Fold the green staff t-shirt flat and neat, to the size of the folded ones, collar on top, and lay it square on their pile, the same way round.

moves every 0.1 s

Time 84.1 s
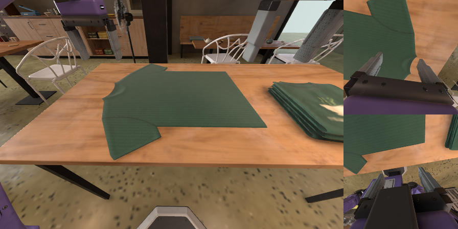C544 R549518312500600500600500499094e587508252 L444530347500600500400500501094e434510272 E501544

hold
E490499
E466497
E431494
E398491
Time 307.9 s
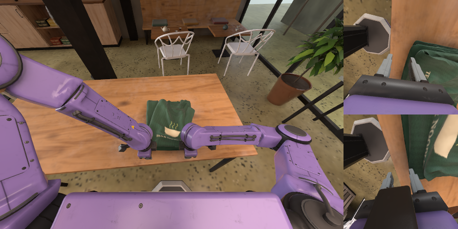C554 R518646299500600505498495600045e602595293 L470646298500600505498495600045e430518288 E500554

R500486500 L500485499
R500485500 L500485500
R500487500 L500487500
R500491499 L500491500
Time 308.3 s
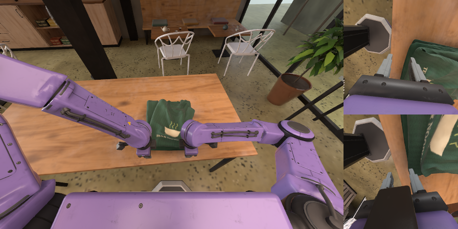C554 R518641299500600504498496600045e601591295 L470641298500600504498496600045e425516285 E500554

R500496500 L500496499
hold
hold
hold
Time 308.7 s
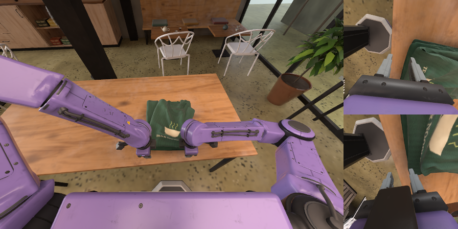C554 R517640299500600504498496600045e601590296 L470640297500600504498496600045e424516285 E500554

R502498504500498501500 L500498505499503500500
R503495507501496501500 L500496510499505500503
R505493512502495501500e506500495 L500493515499508500500
R505492513503494500500e506500496 L500492517500509500500
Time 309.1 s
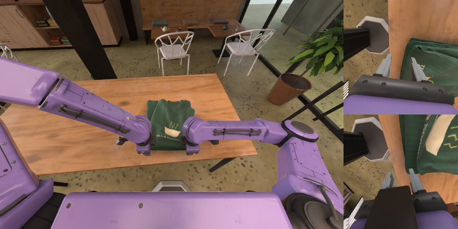C554 R519639301499600505493495600045e602590295 L470639301500600503504497600048e421517285 E500554

R506492515503493501500 L500491518500511500500
R506492515503492501500 L501491520500512500503
R507491517504491501500 L501490521499513501500
R508491519504491501503 L501490523499513501500e484513505
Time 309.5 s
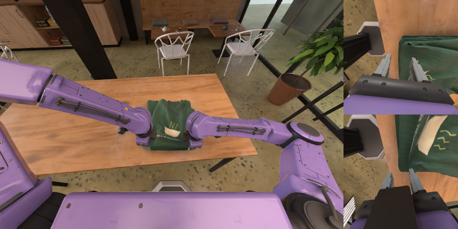C554 R521636307497600509483490598048e605589293 L470635308500600502519498598051e415520287 E500554

R508490521505490501500 L500490525499514501500e485513505
R508491521505490501500 L500490527499515500505
R509491522505489501500 L500491528500516500500
R510492522505489501500 L501491529500517500500
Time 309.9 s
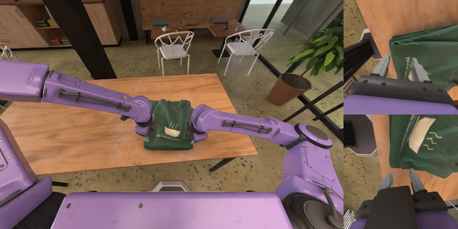C554 R524632315494599514471485595048e608588290 L470632317500600501537499593056e410524288 E500554

R510493523505489501500e509503490 L501493530500517500500
R510494524505488501503e508505490 L502494531499518500504
R510495525505488501500 L502496532500519499500
R511497525506487502500 L502498533501520498500
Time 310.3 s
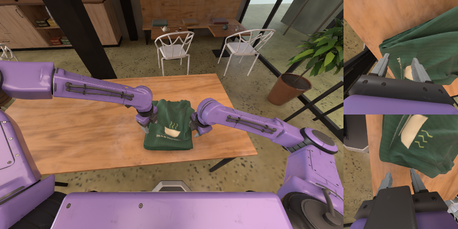C554 R527630323491598519458479588051e611590287 L471630328501600500557499582060e409530292 E500554

R510498525506487504500 L502499533502520496500
R510499525507487505500 L503500533502520495500e492523511
R509499526507487506500 L504500534502521494500e491525510
R510500525507487507500 L504500535503521494503e493525510
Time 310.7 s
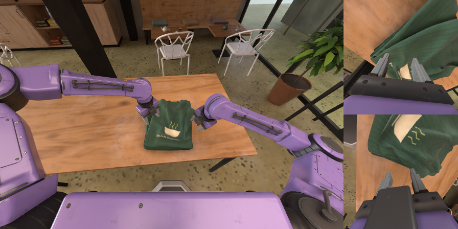C554 R530630331483596524448471580051e615591282 L472630339506600501573495568060e406537296 E500554

R509501525506487507500 L504501535503521494500
R510501525506487507500 L504501534503521494500
R509501525506487507500e507505487 L503501533503521494500
R509502524506487508500 L503501532503520494500
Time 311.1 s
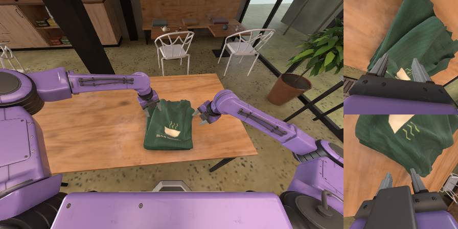C554 R534630341469591527438459567051e618592277 L473630352515599501589486544063e406545299 E500554

R509502523506488507500 L504502532503520494500
R509503522506488507500e506497492 L504502531502520494503
R509504522506488507500e505497494 L504503530502519494500
R508505521506488507500 L504503529502519494500
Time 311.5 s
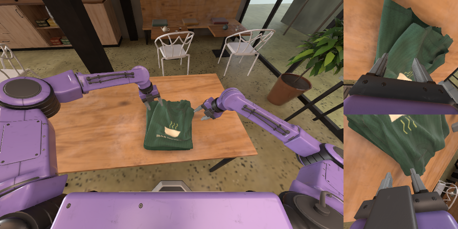C554 R537632349457586527433450554051e619592275 L474631363522598499595479521066e408553303 E500554

R508505520506489506500 L504503527503518494500
R508505518506490506500e501498499 L504503526503517495500
R508506517505490505500e501498500 L504503525502516495500
R508506517505491505500 L504504524502515495503
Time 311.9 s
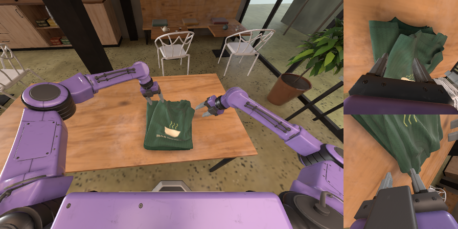C554 R540633355448581527430442542051e620592274 L476632372527596496596473500068e413560307 E500554

R506506515504491505500 L503504522502514496500
R506506514504492505500 L503504521502513496500
R505506512504492504500 L503504519502512497500
R505506511504493504500 L503504517502511497500
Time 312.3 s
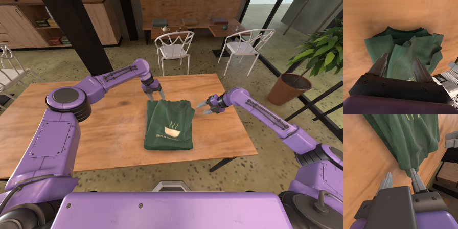C554 R542635360441577525430436532051e619594275 L477633379531595493594468484069e420566310 E500554

R504505510503494504500 L503504515502510497500
R504505509503495503500 L502504513501508497500
R503504506 L501503509501505498500
R501502503
